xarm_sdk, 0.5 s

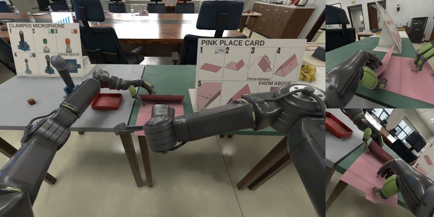R 444 80 801, 33 3 -94, 94 11 33, 41, tips 15 19 124, 21 75 125, 4 74 126, -12 75 122, -28 76 109. L 583 155 805, -28 -65 -71, -64 68 -36, 44, tips 16 -18 124, 21 -77 125, 4 -78 125, -12 -78 122, -27 -80 109. Base. Camera 104 14 1188, 74 11 -67, 15 -99 0
right.set_servo_cartesian([444.4, 80.0, 800.6, 160.8, 0.2, 96.8])
right.set_gripper_position(361)
right.move_thumb(15.1, 18.5, 124.3)
right.move_index(20.9, 74.5, 125.4)
right.move_middle(4.1, 74.1, 125.5)
right.move_ring(-12.5, 74.9, 121.8)
right.move_little(-27.7, 76.3, 109.3)
left.set_servo_cartesian([582.9, 155.3, 805.1, -152.9, -37.0, -153.8])
left.set_gripper_position(390)
left.move_thumb(16.2, -18.2, 124.1)
left.move_index(21.4, -76.9, 125.1)
left.move_middle(4.1, -77.5, 125.2)
left.move_ring(-12.4, -77.8, 121.7)
left.move_little(-27.2, -80.2, 108.8)
base.move(0.0, 0.0, 0.0)

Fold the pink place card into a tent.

right.set_servo_cartesian([402.9, 73.7, 812.2, 152.3, 0.4, 96.1])
right.set_gripper_position(158)
right.move_thumb(15.2, 29.0, 123.3)
right.move_index(20.9, 62.8, 125.5)
right.move_middle(4.1, 62.1, 125.5)
right.move_ring(-12.5, 62.9, 121.8)
right.move_little(-27.8, 64.2, 109.4)
left.set_servo_cartesian([582.2, 154.5, 799.0, -153.1, -37.0, -153.7])
left.set_gripper_position(476)
left.move_thumb(10.2, -7.9, 124.3)
left.move_index(21.3, -76.7, 125.8)
left.move_middle(4.1, -77.7, 125.4)
left.move_ring(-12.4, -77.7, 121.6)
left.move_little(-27.7, -81.0, 109.4)
